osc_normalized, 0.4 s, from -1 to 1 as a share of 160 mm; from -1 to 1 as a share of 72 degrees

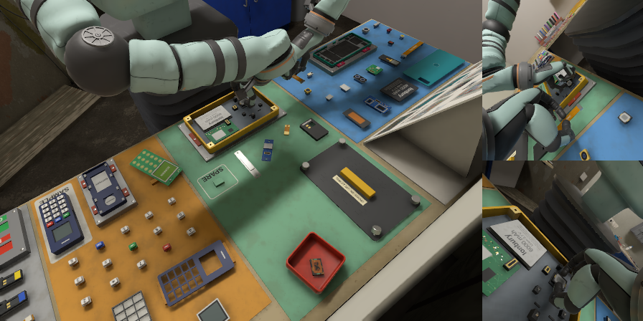R 309 40 16, 0 0 -100, -100 1 0, 7, tips 15 25 90, 15 52 92, 6 38 53. L 356 155 58, 0 0 -100, 0 100 0, 1, tips 15 -28 91, 15 -46 92, 5 -36 58. Base. Camera 771 -242 500, -53 28 -80, 57 82 -9

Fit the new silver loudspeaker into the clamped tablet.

[0.005, 0.006, -0.014, 0.000, 0.000, 0.000, 1.00, 0.000, 0.000, 0.000, 0.000, 0.000, 0.000, 0.000, 0.000, 0.000, 0.000, 0.000, 0.000, 0.000, 0.000, 0.000, 1.00, 0.000, 0.000, 0.000, 0.000, 0.000, 0.000, 0.000, 0.000, 0.000, 0.000, 0.000, 0.000]
